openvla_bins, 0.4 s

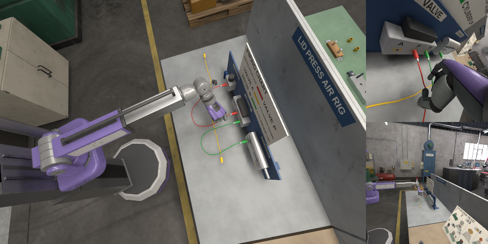R 184 -30 925, 4 36 93, 74 62 -27, 10, tips 17 27 104, 18 68 105, 7 36 87, -8 32 78, -18 32 70. Base. Camera 980, -16 -30 -94

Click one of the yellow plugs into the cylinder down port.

133 168 124 80 106 98 28 128 128 128 128 128 128 128 128 128 128 128 128 128 128 128 128 128 128
